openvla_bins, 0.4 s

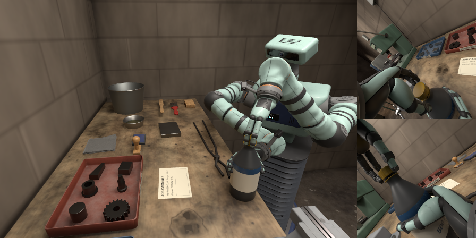R 201 150 557, -23 46 -86, -97 -9 21, 71, tips 20 1 105, 22 86 103, 7 83 106. L 201 54 525, -10 94 33, 46 -25 85, 53, tips 13 -6 105, 22 -71 106, 6 -72 105. Camera 455, -1 -92 -40

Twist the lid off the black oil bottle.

128 128 128 128 128 128 177 128 128 128 128 128 128 128 128 128 124 109 123 141 134 113 194 128 132 128 128 124 128 128 125 128
